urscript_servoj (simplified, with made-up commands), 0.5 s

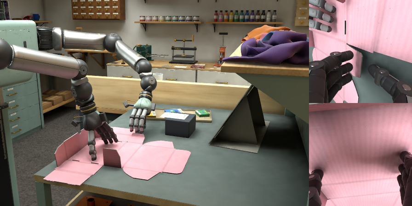R joints 91 19 -106 94 -65 -15 66, 581 -35 871, 29 8 -95, -13 99 4, 126, tips 0 -76 145, 23 74 147, 0 74 147, -23 74 147. L joints 86 44 -108 78 -38 30 51, 633 165 881, 10 -65 -75, -10 75 -66, 26, tips 0 23 144, 23 -21 146, 0 -21 146, -23 -21 147. Torso joints 735. Base. Camera 1223 -973 1352, -40 88 -26, 91 41 0
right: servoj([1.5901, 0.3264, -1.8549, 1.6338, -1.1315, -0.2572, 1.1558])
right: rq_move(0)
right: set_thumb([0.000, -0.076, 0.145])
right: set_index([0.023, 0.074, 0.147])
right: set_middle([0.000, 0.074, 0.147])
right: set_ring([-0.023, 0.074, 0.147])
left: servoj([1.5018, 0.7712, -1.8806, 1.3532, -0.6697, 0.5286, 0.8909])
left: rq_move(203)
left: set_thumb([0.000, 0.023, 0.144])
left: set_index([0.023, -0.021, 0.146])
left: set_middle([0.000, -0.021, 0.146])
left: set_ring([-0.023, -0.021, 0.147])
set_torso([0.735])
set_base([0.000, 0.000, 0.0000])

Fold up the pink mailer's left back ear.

right: servoj([1.5681, 0.3199, -1.8730, 1.6202, -1.1095, -0.2769, 1.1416])
right: rq_move(17)
right: set_thumb([0.000, -0.061, 0.149])
right: set_index([0.023, 0.055, 0.152])
left: servoj([1.5088, 0.7113, -1.8661, 1.3374, -0.6917, 0.4957, 0.9257])
left: rq_move(201)
left: set_ring([-0.023, -0.021, 0.146])
set_torso([0.734])
set_base([0.000, 0.000, -0.0004])
